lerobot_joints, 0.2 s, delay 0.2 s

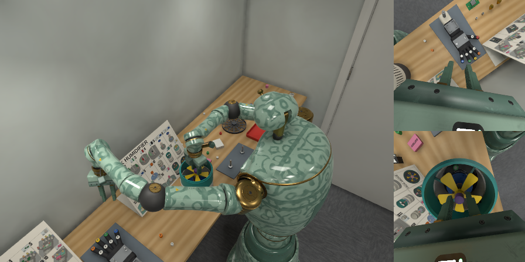R joints 94 -11 -83 85 -137 121 157, 379 129 211, 2 -1 -100, -97 24 -2, 30. L joints 123 49 -115 59 147 -139 11, 519 503 320, -22 26 -94, 74 67 1, 28. Torso joints 322. Base. Camera -170 737 1251, 47 -54 -69, -79 -61 -6
{"right_j1.pos": 94.0, "right_j2.pos": -10.5, "right_j3.pos": -83.1, "right_j4.pos": 84.6, "right_j5.pos": -136.7, "right_j6.pos": 121.0, "right_j7.pos": 156.9, "right_grip.pos": 27, "left_j1.pos": 123.3, "left_j2.pos": 48.7, "left_j3.pos": -115.2, "left_j4.pos": 59.4, "left_j5.pos": 146.6, "left_j6.pos": -139.4, "left_j7.pos": 10.9, "left_grip.pos": 26, "t1.pos": 321.9, "forward.pos": 0.0, "left.pos": 0.0, "turn_left.pos": 0.0}

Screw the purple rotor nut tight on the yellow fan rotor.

{"right_j1.pos": 95.6, "right_j2.pos": -10.3, "right_j3.pos": -84.8, "right_j4.pos": 84.8, "right_j5.pos": -133.1, "right_j6.pos": 118.0, "right_j7.pos": 142.8, "right_grip.pos": 27, "left_j1.pos": 123.3, "left_j2.pos": 48.7, "left_j3.pos": -115.2, "left_j4.pos": 59.4, "left_j5.pos": 146.6, "left_j6.pos": -139.4, "left_j7.pos": 10.9, "left_grip.pos": 26, "t1.pos": 321.9, "forward.pos": 0.0, "left.pos": 0.0, "turn_left.pos": 0.0}
